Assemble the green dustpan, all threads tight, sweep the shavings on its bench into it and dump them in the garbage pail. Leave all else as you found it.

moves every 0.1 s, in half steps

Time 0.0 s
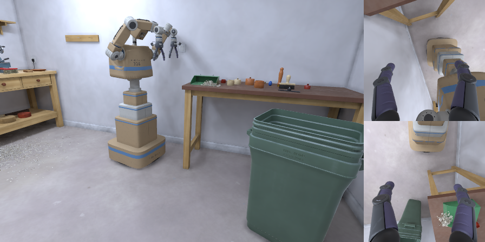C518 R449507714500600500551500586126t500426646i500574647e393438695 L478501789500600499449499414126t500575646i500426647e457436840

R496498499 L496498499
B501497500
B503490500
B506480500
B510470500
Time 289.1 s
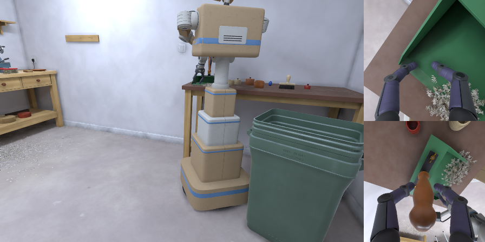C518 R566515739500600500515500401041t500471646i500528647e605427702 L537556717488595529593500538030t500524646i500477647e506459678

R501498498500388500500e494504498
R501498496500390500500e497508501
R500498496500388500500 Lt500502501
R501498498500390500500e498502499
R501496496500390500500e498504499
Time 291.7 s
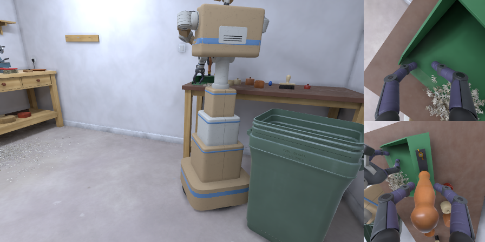C518 R566515739501600500557499582037t500473646i500526647e604424701 L537556717488595529593500538030t500524646i500477647e506458678

Rt500505500i500495500
Rt500505500i500495500
Rt500505500i500495500
Rt500501500i500499500
Rt500510496i500484494
Rt500521491i500469485
Rt500528486i500459477 Li500499500
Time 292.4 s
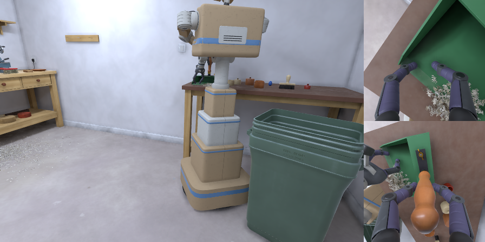C518 R566515739501600500557499582026t500479645i500521646e604424701 L537556717488595529593500538030t500524646i500477647e506458678

R501496498
Rt500527487
hold
R501494498
hold
R501494498500526500500
R501494498500570500500
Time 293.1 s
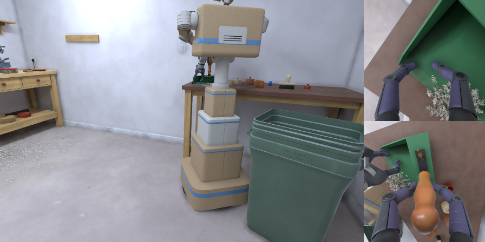C518 R566515740501600500563500578025t500479645i500521646e604425701 L537556717489595529593499538030t500524646i500477646e505459678

R501494496500602500500
R501494496502610501500e496530505 Li500500501
R501494496502612501500
R501494496500610500500
R501494496500614500500e490516498
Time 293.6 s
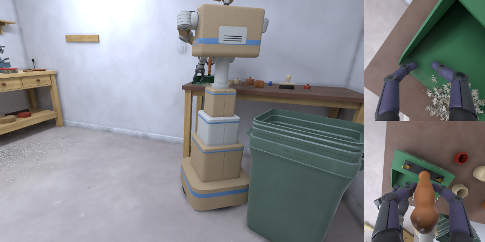C518 R566515740500600500599500487025t500479645i500521646e604432702 L537556717489595529593499538030t500524646i500477647e505458678

R501494496500610500500e492506497
R502494494500614500500e493500495
R502494494500612500500e495500496 Lt500501501
R501494496500612500500e494504498
R502494494500612500500e496504499
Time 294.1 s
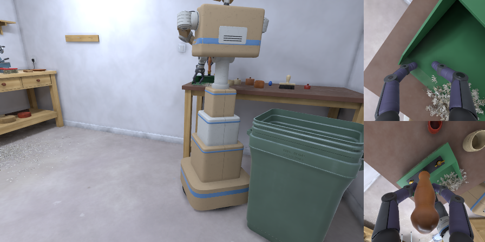C518 R566515740500600500539500408025t500479645i500521646e603432702 L537556717489595529593499538030t500524646i500477647e505458678

R502494494501614498500e494500498 Lt500501500
R501496496501614498500e491496495 Li500499500
R500494496500612500500
R500494494502614501500e498504499 Lt500500501
R502496494502614501500e500504500 Lt500500501
